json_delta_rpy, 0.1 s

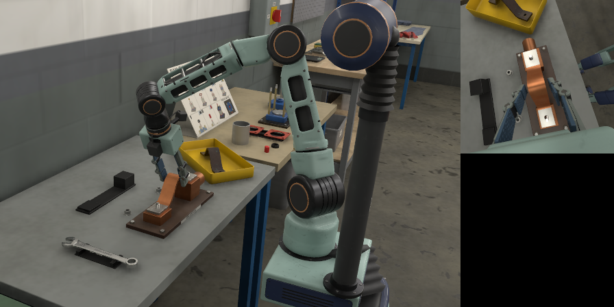R 443 -54 110, -3 -42 -91, -100 6 0, 55. Base. Camera -135 1114 704, 31 -88 -37, -93 -36 7

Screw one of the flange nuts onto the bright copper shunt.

{"arm": {"position": {"x": 1.5, "y": 2.4, "z": 8.0}, "rotation": {"roll": 0.5, "pitch": 0.3, "yaw": 0.2}}}
